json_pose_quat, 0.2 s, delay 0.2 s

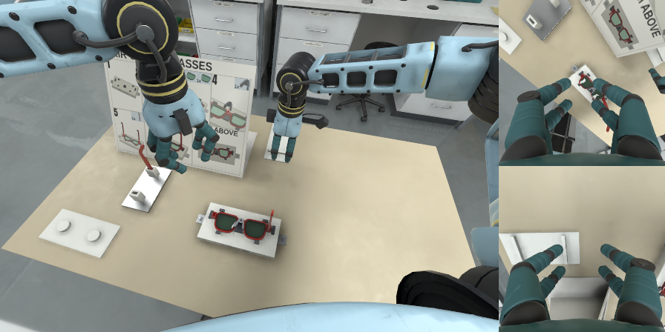R 496 -170 76, 0 0 -100, -92 40 0, 52, tips 19 -34 131, 19 34 131, -19 34 131, -19 -34 131. L 388 59 224, -3 1 -100, 43 -90 -2, 30, tips 19 23 131, 19 -23 131, -19 -23 131, -19 23 131. Base. Camera 126 -12 534, 57 -9 -81, -16 -99 0
{"right": {"position": [0.496, -0.170, 0.076], "rotation": [0.000, 0.549, -0.836, 0.000], "gripper": 0.052, "thumb": [0.019, -0.034, 0.131], "index": [0.019, 0.034, 0.131], "middle": [-0.019, 0.034, 0.131], "ring": [-0.019, -0.034, 0.131]}, "left": {"position": [0.388, 0.059, 0.224], "rotation": [0.006, -0.976, -0.219, 0.015], "gripper": 0.030, "thumb": [0.019, 0.023, 0.131], "index": [0.019, -0.023, 0.131], "middle": [-0.019, -0.023, 0.131], "ring": [-0.019, 0.023, 0.131]}, "base": [0.000, 0.000, 0.000]}

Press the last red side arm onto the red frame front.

{"right": {"position": [0.496, -0.169, 0.075], "rotation": [0.001, 0.549, -0.836, 0.000], "middle": [-0.019, 0.033, 0.131], "ring": [-0.019, -0.033, 0.131]}, "left": {"position": [0.463, 0.153, 0.223], "rotation": [0.003, -0.890, -0.456, 0.005], "gripper": 0.029}}
